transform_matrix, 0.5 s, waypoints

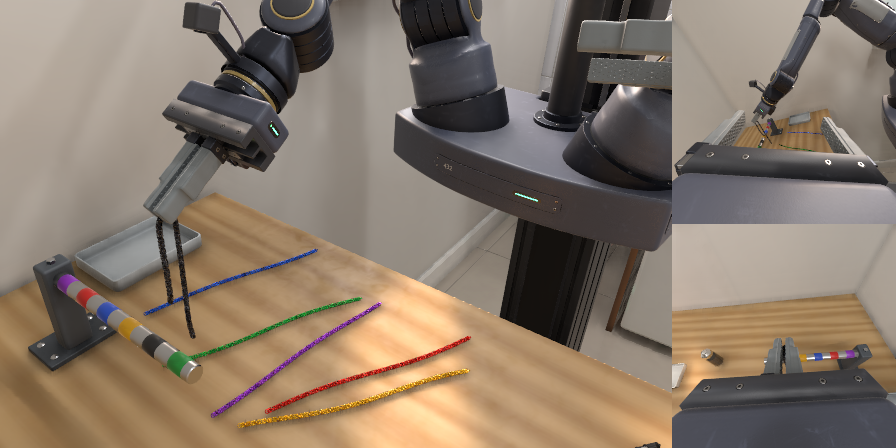R 674 -50 1056, 83 9 -55, 10 -99 0, 4. L 404 202 1186, 29 -95 -7, -87 -23 -44, 110. Camera 882 381 1313, -60 -61 -52, -71 70 0
right matrix: 0.549 0.104 0.830 0.674 0.058 -0.995 0.086 -0.050 0.834 0.001 -0.552 1.056; gripper: 0.004
left matrix: -0.400 -0.870 0.288 0.404 -0.186 -0.231 -0.955 0.202 0.897 -0.436 -0.070 1.186; gripper: 0.110

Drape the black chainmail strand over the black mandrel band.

right gripper: 0.000
left matrix: -0.401 -0.870 0.288 0.404 -0.187 -0.231 -0.955 0.202 0.897 -0.437 -0.070 1.186
